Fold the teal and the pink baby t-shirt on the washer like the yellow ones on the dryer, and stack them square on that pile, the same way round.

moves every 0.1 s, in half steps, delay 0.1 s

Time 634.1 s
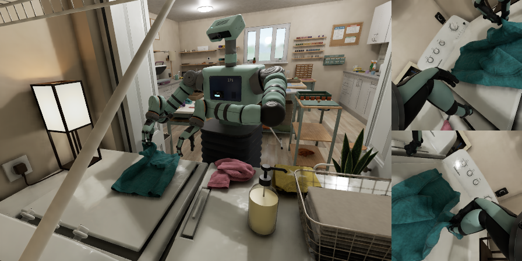C520 R440592455486599497466492406000t510530605i518538604m505542605e442584543 L485594433496600493570508571058t513496604i518426605m504425606e567551413

R536512493501500508500 L512494482498518499500
R533516494501500508500 L510494485500518500500
R529516495504498508500 L507494485500516500500
R527518496502498507500 L506496487497514500500
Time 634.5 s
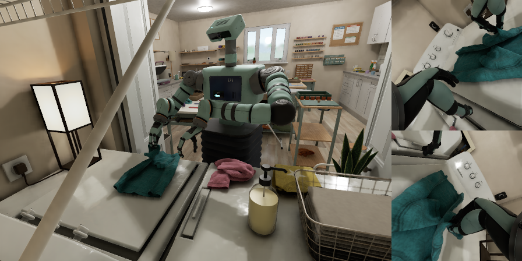C520 R447595453479598498466491406000t510530605i518538604m505542605e446587540 L487593429496600492580508560058t513496604i518426605m504425606e574549411

R524518496501500506500 L506496489497514500500
R523516498501500506500 L503496493498512499500
R518514499501500506500 L502498494500510500500
R510508500 L501498496
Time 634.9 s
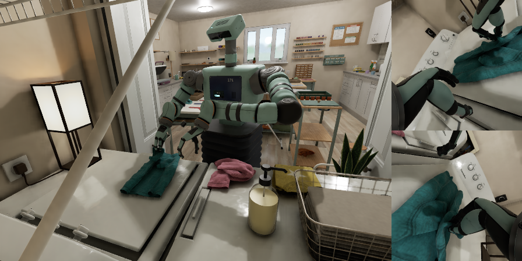C520 R452599452475597499467491406000t510530605i518538604m505542605e449589538 L488593426495600492586508551058t513496604i518426605m504425606e578548410

hold
hold
hold
hold
hold
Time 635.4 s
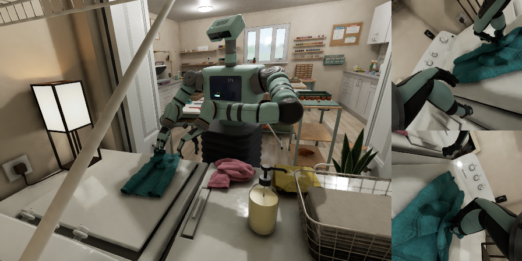C520 R453601452473596499467490406000t510530605i518538604m505542605e449590538 L488593425495600492587509549058t513496604i518426605m504425606e579548409

L502498504
hold
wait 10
R508496499502500504500
R520494498501500508500
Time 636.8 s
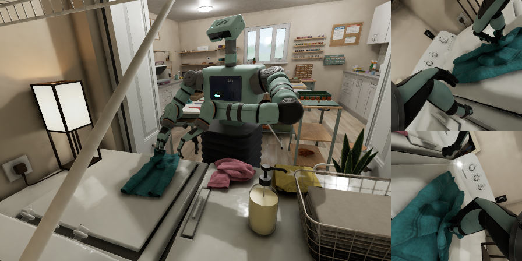C520 R453601452473596499467490406000t510530605i518538604m505542605e449590538 L488593426495600492587509549058t513496604i518426605m504425606e579548410

R528492497502500510500
R529492495502500510500
R528492497501500511500
R523492498501500508500
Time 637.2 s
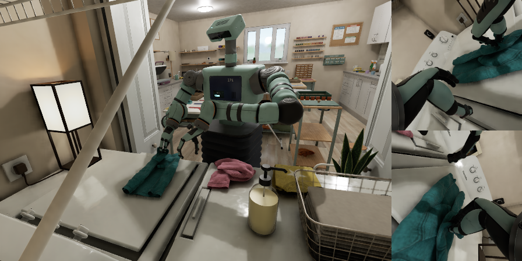C520 R458600451467594501468490406000t510530605i518538604m505542606e453591535 L488593426495600492587509549058t513496604i518426605m504425606e579548409

R514494499
hold
hold
hold
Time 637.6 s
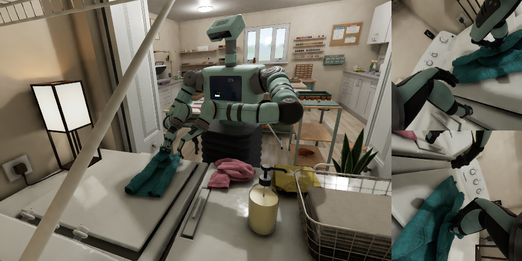C520 R460599450464593501468489406000t510530605i518538604m505542606e455592532 L488593426495600492587509549058t513496604i518426605m504425606e579548409

hold
R500496503499500502500t505524490i498491495m499493496
Rt504508496i500505500m498505499
R502498501t503490499i501519502m498516500
Rt502483500i498525502m499519500
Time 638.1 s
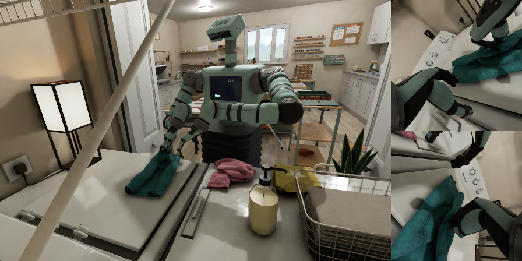C520 R460599451463593501468488406000t511533604i519542605m504546605e455592533 L488593426495600492587509549058t513496604i518426605m504425606e579548410

Rt502481501i498520500m499516500
Rt500490500i498509499m500508500
Rm500502500
hold
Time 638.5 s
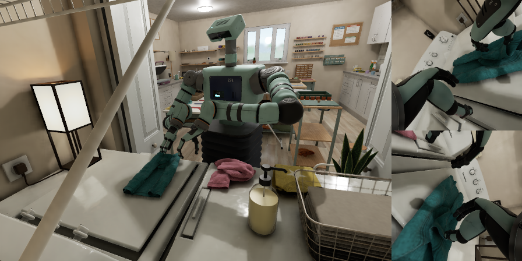C520 R460599450463593501468488406035t513515605i517563605m503563605e455592533 L488593426495600492587509549058t513496604i518426605m504425606e579548410

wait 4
R503494503
R506492502
R507490501
R506488499
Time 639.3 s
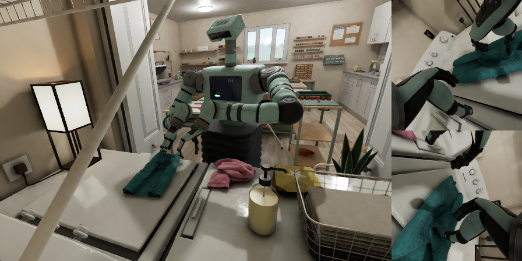C520 R461599451463593501469488406036t513515604i517563605m504563605e455593532 L488593426495600492587509549058t513496604i518426605m504425606e579548410

R506488499
R507488501
R507490501
hold
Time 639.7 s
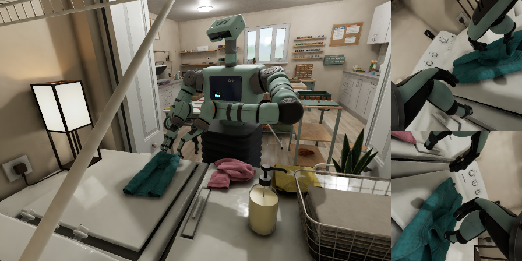C520 R462597450463593501469489406036t513515604i517563605m504563605e457593531 L488593426495600492587509549058t513496604i518426605m504425606e579548410

hold
R499496502501500498500
R496492502499500494500
R493488502497498487500
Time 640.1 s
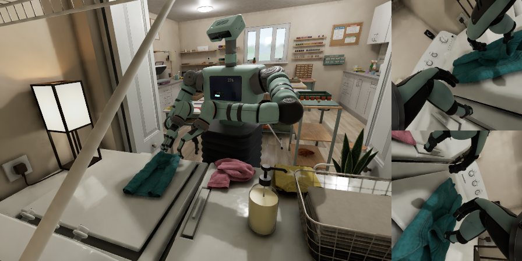C520 R462596450464593501468489406036t513515604i517563605m504563605e457593530 L488593426495600492587509549058t513496604i518426605m504425606e579548409

R489486501494496482500
R484484500492496478500
R477484497492496475500
R472484493493496474500
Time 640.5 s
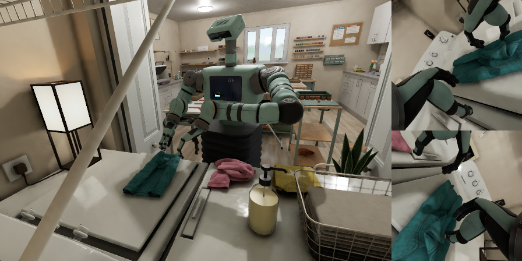C520 R460594450476597497469489405036t513515604i517563605m504563605e455592532 L488593426495600492587509549058t513496604i518426605m504425606e579548410

R469486490493494477500
R466488485494494482500
R461490479495492491500
R456490472496492499500
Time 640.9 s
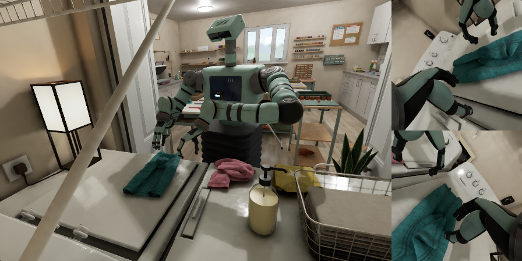C520 R454592447493599492471490405036t513515604i517563605m504563605e450590534 L488593426495600492587509549058t513496604i518426605m504425606e579548410

R455492466497492503500
R458494466497494503500
R461494469497496503500
R469496475497496503500
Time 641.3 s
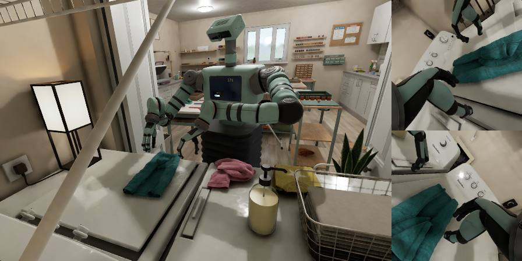C520 R444591439494599490477488403036t513515604i517563605m504563605e446585531 L488593426495600492587509549058t513496604i518426605m504425606e579548410

R483496486
hold
hold
hold
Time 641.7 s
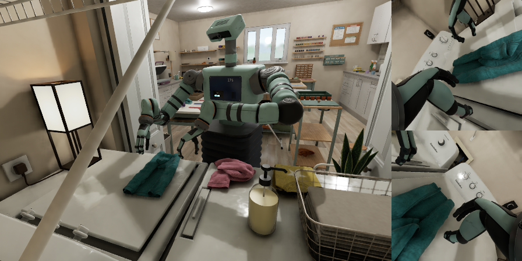C520 R439591436493599489479487403036t513515604i517563605m504563605e444583529 L488593426495600492587509549058t513496604i518426605m504425606e579548409

hold
hold
R502500510500500497500 L504496501
R502504517501500493500 L507496501
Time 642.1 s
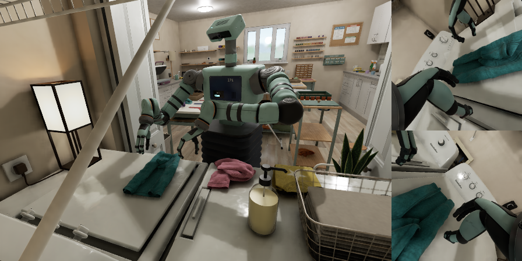C520 R439591436493599488479487403036t513515604i517563605m504563605e445583529 L488593426495600492587509549058t513496604i518426605m504425606e579548410

R502508523502500491500 L510496500498502499500
R503508525500500490500 L512496502
R504510527502498488500 L514496501
R503516528503498487500 L514496501
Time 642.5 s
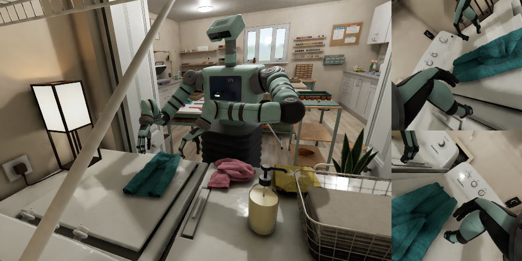C520 R440593441500599489478489403036t513515604i517563605m504563605e444584533 L490593425495600491587508548058t513496604i518426605m504425606e580547409

R504518527503500487500 L516496500500502500500
R505520525503500484500 L516496500
R505522522503500484500 L516494500
R503524518503498487500 L516494500
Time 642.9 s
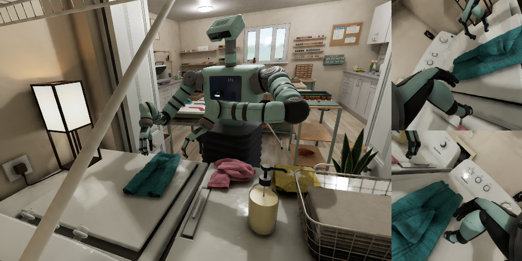C520 R441598446511599491478494403036t513515604i517563605m504563605e445586539 L493592425495600491588508547058t513496604i518426605m504425606e583547409

R506524515503498487500 L516496500498502499500
R510524513503500487500 L516496500
R511522509502500488500 L514496501500502500500
R513522506500498490500 L513496500
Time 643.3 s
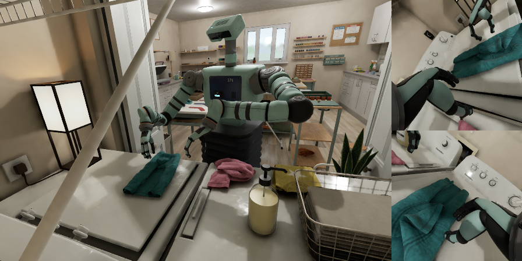C520 R442604449521597493478498402036t513515604i517563605m504563605e446588542 L496592425496599491588508547058t513496604i518426605m504425606e586546408

R512518504502498491500 L510496500
R510514503502500494500 L509496502
R506508502501500496500
L503498500
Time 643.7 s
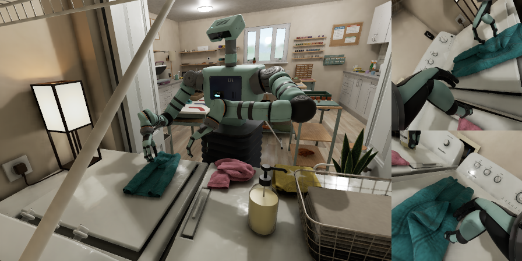C520 R444608450527596494479500402036t513515604i517563605m504563605e448589544 L498592425495599491588508546058t513496604i518426605m504425606e588546408

hold
hold
R508496499
R514496499
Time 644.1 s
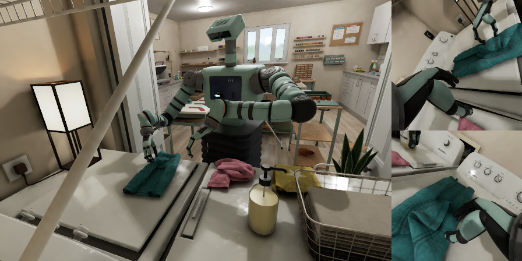C520 R445608450528596494479500402036t513515604i517563605m504563605e448590544 L498592425495599491588508546058t513496604i518426605m504425606e589546408

R517498498
R520498498499500502500
R521498496
R523498498
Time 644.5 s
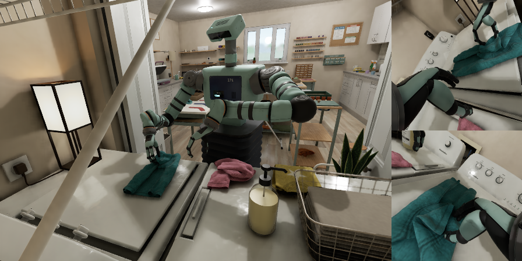C520 R448608449527596494479500402036t513515604i517563605m504563605e449590543 L498592425495599491588508546058t513496604i518426605m504425606e589546408

R524498496
R525496497
R527494496
R527492496
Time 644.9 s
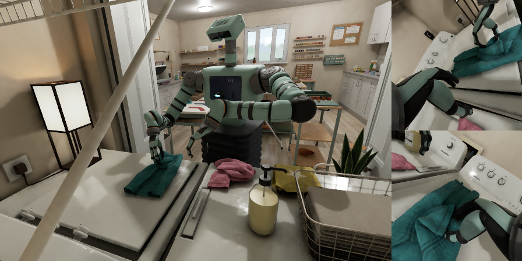C520 R453608448527596494479500402036t513515604i517563605m504563605e450591542 L498592425495599491588508546058t513496604i518426605m504425606e589546408

R527486496e511506486
R529480495
R529480495
R529482495
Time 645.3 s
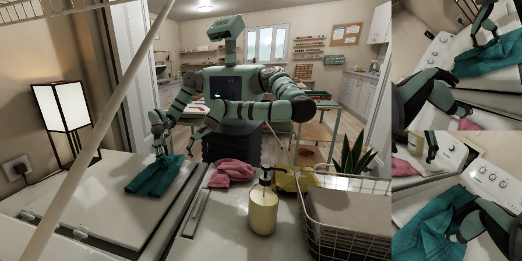C520 R459605446527596494479500402036t513515604i517563605m504563605e452593540 L498592425495599491588508546058t513496604i518426605m504425606e589546408

R531488494
R533494494
R535498495
R535498495
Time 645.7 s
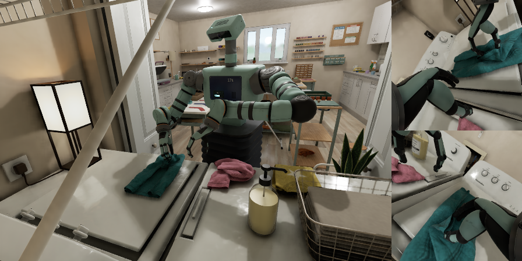C520 R466604445527596494479500402036t513515604i517563605m504563605e454593537 L498592425495599491588508546058t513496604i518426605m504425606e589546408

R532498495
R529498495
R524498496
R521496496
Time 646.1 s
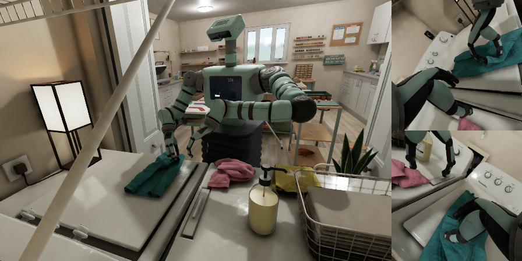C520 R472604443527596494479500402036t513515604i517563605m504563605e457594535 L498592425495599491588508546058t513496604i518426605m504425606e589546408

R517490498
R511484499
R508480499
R508476499
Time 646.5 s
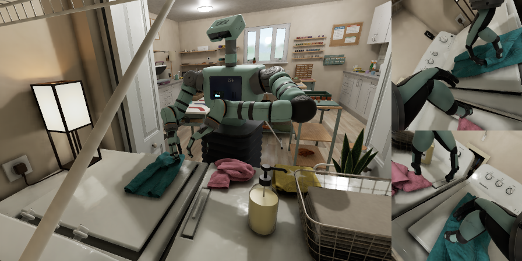C520 R475602443527596494479500402036t513515604i517563605m504563605e458594533 L498592425495599491588508546058t513496604i518426605m504425606e589546408

R507476498
R506480499
hold
R502494501
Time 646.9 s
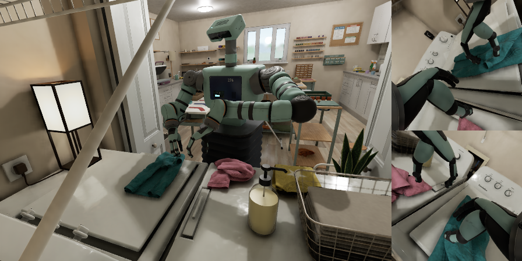C520 R477598442527596494479500402036t513515604i517563605m504563605e457593531 L498592425495599491588508546058t513496604i518426605m504425606e589546408

hold
hold
R491492498499502504500t500498500i501502500m500503500
R479488494499502507500t500492500i501508500m500508500
R472486490500500510500t500490500i500510500m500511500e493490487
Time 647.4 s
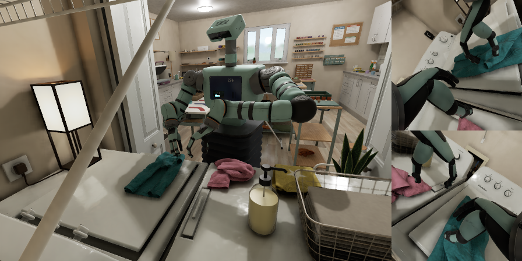C520 R476598442526596494478499402036t512515604i517564605m504564605e456593530 L498592425495599491588508546058t513496604i518426605m504425606e589546408

R467486486500500510500i500508500m500508500
R462486480498502512500
R458486476499502514500
R453490475499502514500
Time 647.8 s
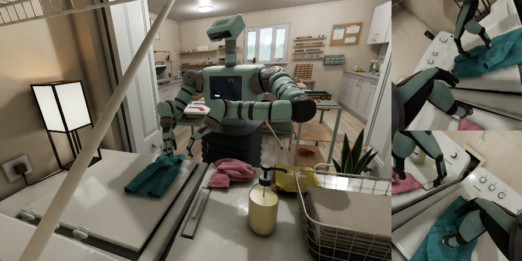C520 R468595438518598493478497403056t512505604i518574605m503574605e454590527 L498592425495599491588508546058t513496604i518426605m504425606e589546408

R451494471497502513500
R449496464496502512500
R449498461495504509500
R447500460495504509500
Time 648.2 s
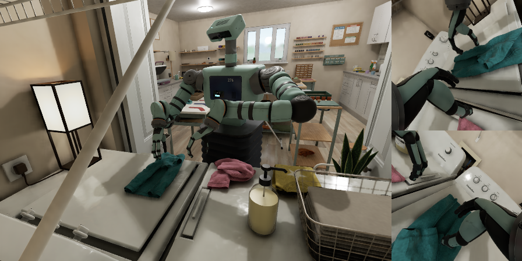C520 R457594431509599492477494403056t512505604i518574605m503574605e451585523 L498592425495599491588508546058t513496604i518426605m504425606e589546408

R449500458495504509500
R452502458497504507500
R454504458497502507500
R460506460497502507500
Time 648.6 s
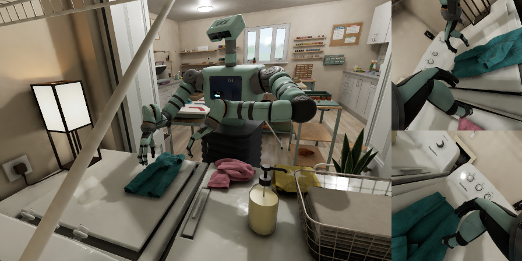C520 R445595421503599489475490404056t512505604i518574605m503574605e449580517 L498592425495599491588508546058t513496604i518426605m504425606e589546408

R465506464497504507500
R470506468
R477506474496502505500
R487502487
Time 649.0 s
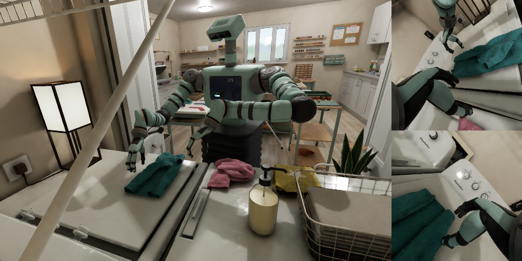C520 R437597413498599488474488404056t512505604i518574605m503574605e448576511 L498592425495599491588508546058t513496604i518426605m504425606e589546408

hold
hold
hold
hold
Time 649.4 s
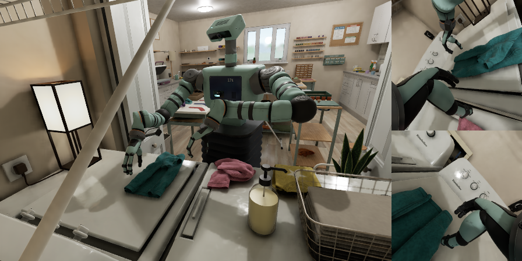C520 R435598411497599487473486405056t512505604i518574605m503574605e449575510 L498592425495599491588508546058t513496604i518426605m504425606e589546408

R500502500503500500500
R500510497
R500516497504500498500
R500518497507500498500
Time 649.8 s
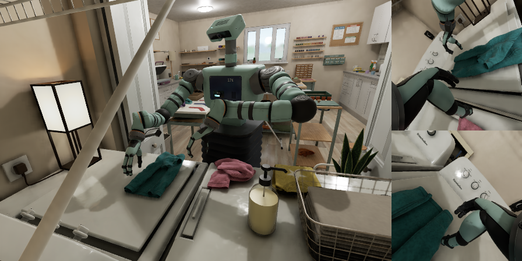C520 R435599410497599488473487404056t512505604i518574605m503574605e449575509 L498592425495599491588508546058t513496604i518426605m504425606e589546408

R500522497508502499500
R498522496507502498500
R498520496507500498500
R498520496507500498500
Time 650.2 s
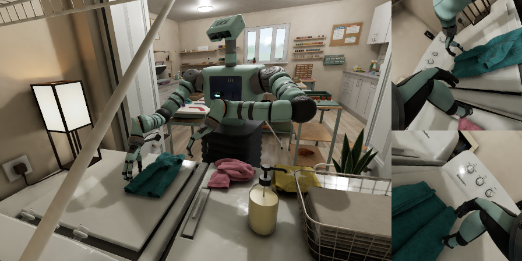C520 R434605409499600493472493404056t512505604i518574605m503574605e450573507 L498592425495599491588508546058t513496604i518426605m504425606e589546408

R500516497506502499500
R500510497504500501500
R500504500503500500500
hold
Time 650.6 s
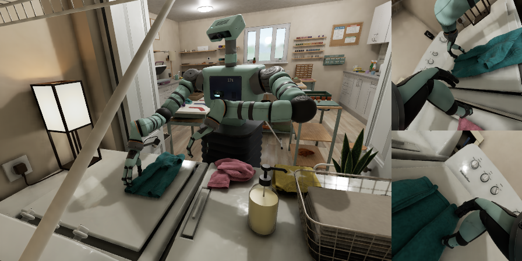C520 R434609408499600498472498404056t512505604i518574605m503574605e451572504 L498592425495599491588508546058t513496604i518426605m504425606e589546408

hold
hold
R500500503
R500504503
R502506501
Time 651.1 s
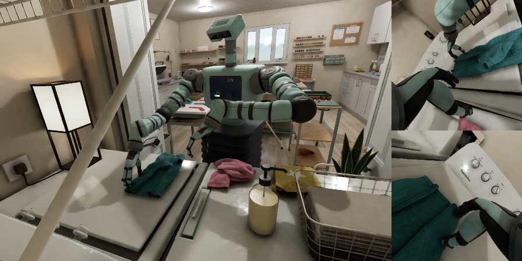C520 R434609408500600499472498404056t512505604i518574605m503574605e452572504 L498592425495599491588508546058t513496604i518426605m504425606e589546408

R503504503
R503504503
R500504503
R500504503
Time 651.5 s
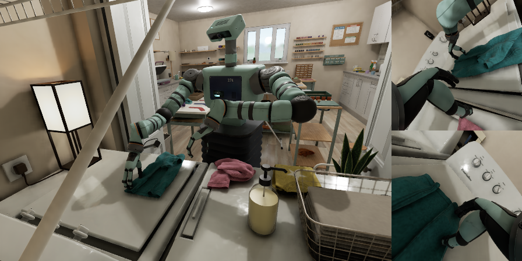C520 R434611408500600499472499404056t512505604i518574605m503574605e452572504 L498592425495599491588508546058t513496604i518426605m504425606e589546408

R500504503
R500506503
Rt501499500
R500504503
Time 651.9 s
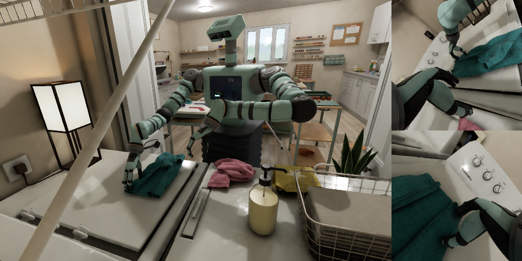C520 R434612408500600498472498404057t512505604i518574605m503574605e452572504 L498592425495599491588508546058t513496604i518426605m504425606e589546408

hold
hold
R502496504 L494498511500504500500t500494500i500507500m499506499
R502488504499498502500i500501500 L488498518502508501500t500488500i500513500m499511499
R501482506 L484498523503510503500t500488500i500513501m500512500e487498500
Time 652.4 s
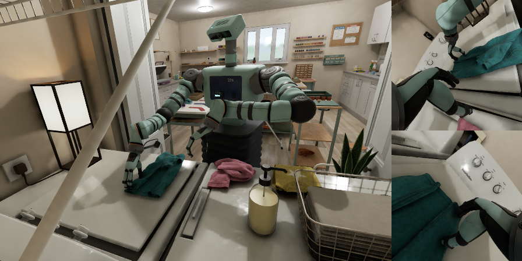C520 R434611408499600499472498404057t513504604i518574605m503574605e452572504 L497592426495600491589508544051t513493604i518430605m503429605e588546408

R502474507497498500500 L484498526504510501500t500489500i500512500m500512500
R502472510497498500500 L482498529504512501500t500490500i500511500m500512500
R504472511496498502500 L480500530505514504500t500490500i500506500m500505500
R506476512497496503500 L482502529505514504500t500497500i500504500m500505500
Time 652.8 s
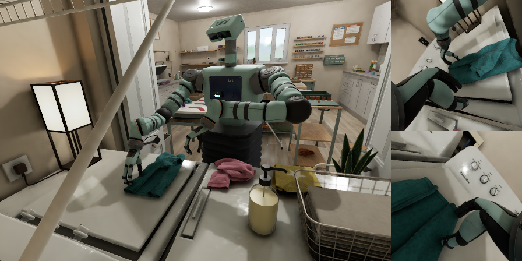C520 R434607409499600497474496404058t513504604i518575605m503574605e451573505 L493592431493600495593508537022t513479605i518445605m503444605e585546408

R506480515499496502500 L482504529506514502500t500496500m500503500
R510486523500494500500 L482504529503512503500t500498499i500503499m500502499
R516490534500490500500 L483506530500508503500t501490497i499507498m500503499
R524490550500488500500 L483508530500506503500t500498500i500501500m500501500
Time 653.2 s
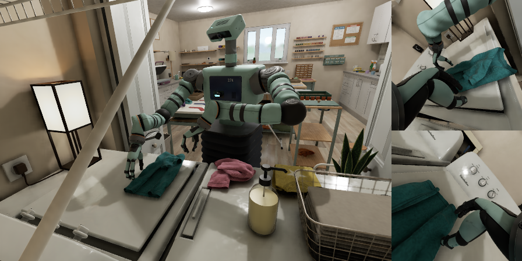C520 R436604413498600496478495403058t513504604i518575605m503574605e449574509 L489594437491600499596509528014t513474604i518448605m503447605e581549409

R531492564500486500500 L483510530500506503500t500493498i500504499m500503499
R536494573501486498500 L486512530497508503500t501488496i500507498m500505499
R540494578503488500500 L487514528497508503500t500503501i500497501m500499501
R542494578503488500500 L487514526500508503500
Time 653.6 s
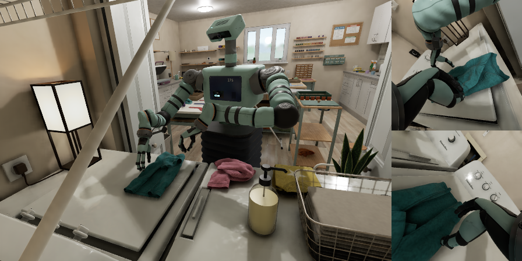C520 R442602427498600495488495401058t513504604i518575605m503574605e447581520 L485597444489599498597511523000t514464601i518455603m503451604e577552411

R542496572503486500500 L490516522500508503500m500497501
R538498561503486500500 L491516518499506504500
R531498551504488498500 L491516518499506504500
R525502539503492497500 L493518515
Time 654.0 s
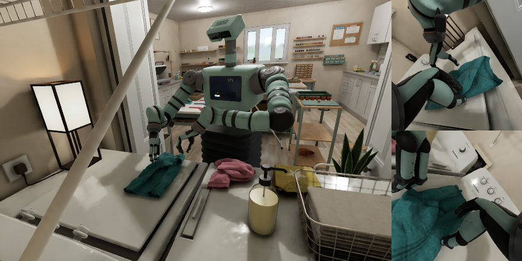C520 R451602442498600496497496400058t513504604i518575605m503574605e446586533 L482601448487599499598513518012t513473604i518448605m503448605e574556413

R519506528503494497500 L494520513499504502500
R516512521504496498500 L494520511499504504500
R513518519504498498500 L495518509
R511518514503498500500 L497518507500502503500
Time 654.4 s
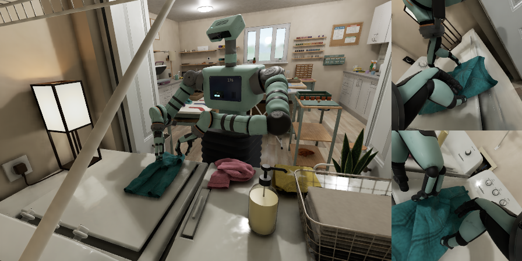C520 R454605447499600498501498400058t513504604i518575605m503574605e446587539 L480606451485599499598515515013t513473604i518448605m503448605e573560415

R511518512503498500500 L498516506497502503500
R508518509501498498500 L499516504499502502500
R506514505501498498500 L499514504
R505506504
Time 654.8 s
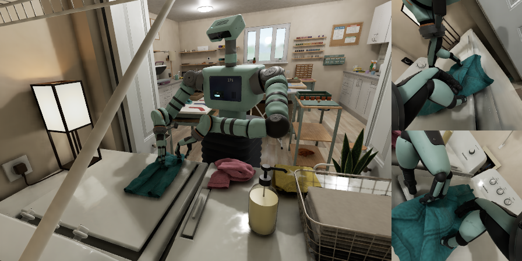C520 R456609450500600500502500400058t513504604i518575605m503574605e447589542 L479610452484599498598516513013t513473604i518448605m503448605e573564417

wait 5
L503496500
hold
hold
hold
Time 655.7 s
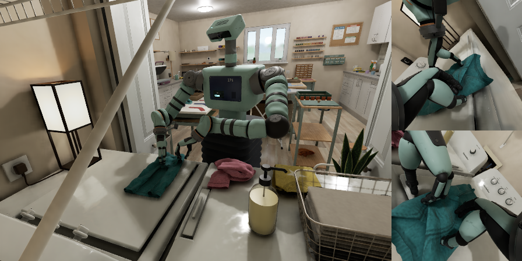C520 R456610450500600500503500400058t513504604i518575605m503574605e447589542 L479610452484599498598516513013t513473604i518448605m503448605e573564417

L502498501
L502500501
L502502501
L502502501
L502500501
L502500501
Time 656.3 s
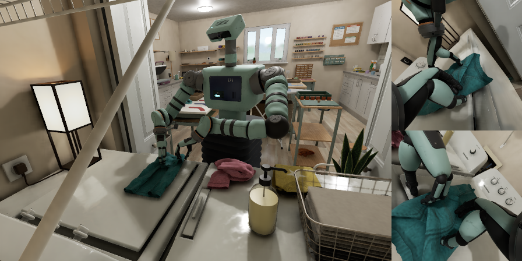C520 R456610450500600500503500400058t513504604i518575605m503574605e447589542 L479611452484599498598516513013t513473604i518448605m503448605e573565418

L502500501
L502500501
L502502501
L500502500
